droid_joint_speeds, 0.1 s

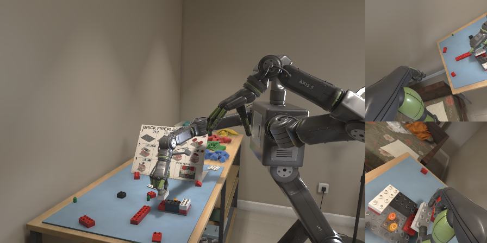R joints 74 11 -88 72 88 -49 -21, 505 95 880, 0 0 -100, 21 98 0, 30, tips 16 16 108, 16 78 108, 6 44 64, -10 42 57, -21 41 52. L joints 59 119 -19 123 115 -80 20, 276 403 1228, 0 0 -100, -100 0 0, 96, tips 15 12 123, 21 -106 124, 4 -106 125, -13 -107 122, -28 -104 102. Torso joints 439. Base. Camera 396 1270 1410, 3 -98 -18, -100 -3 3

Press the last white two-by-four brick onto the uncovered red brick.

[0.00, 0.00, 0.00, 0.00, 0.00, 0.00, 0.00, 0.85, 0.000, 0.000, 0.000, 0.000, 0.000, 0.000, 0.000, 0.000, 0.000, 0.000, 0.000, 0.000, 0.000, 0.000, 0.000, 0.00, 0.00, 0.00, 0.00, 0.00, 0.00, 0.00, 0.00, 0.000, 0.000, 0.000, 0.000, 0.000, 0.000, 0.000, 0.000, 0.000, 0.000, 0.000, 0.000, 0.000, 0.000, 0.000, 0.000, 0.000, 0.000, 0.00]
